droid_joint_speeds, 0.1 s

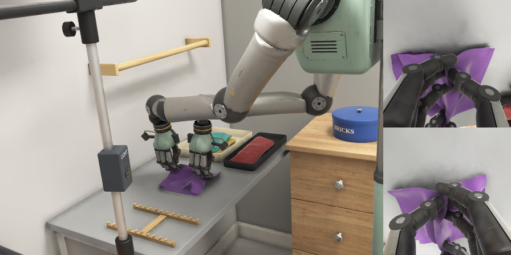R joints 12 -7 -27 83 -14 -92 -47, 491 17 809, 6 4 -100, 1 100 4, 1, tips 0 -12 143, 23 -7 143, 0 6 147, -23 -4 144. L joints 34 -14 -6 50 -13 -85 116, 621 14 812, -2 -16 -99, 2 -99 16, 0, tips 0 9 144, 23 4 143, 0 -8 148, -23 6 144. Torso joints 847. Base. Camera -246 1092 1393, 55 -78 -31, -83 -55 -9

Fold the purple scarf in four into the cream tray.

[-0.13, 0.00, 0.09, 0.28, -0.05, -0.04, -0.05, 1.00, 0.000, 0.000, 0.000, 0.000, 0.000, 0.000, 0.000, 0.000, 0.000, 0.000, 0.000, 0.000, 0.04, -0.02, -0.09, 0.07, 0.04, -0.14, 0.04, 1.00, 0.000, 0.000, 0.000, 0.000, 0.000, 0.000, 0.000, 0.000, 0.000, 0.000, 0.000, 0.000, 0.000, 0.000, 0.000, 0.00]
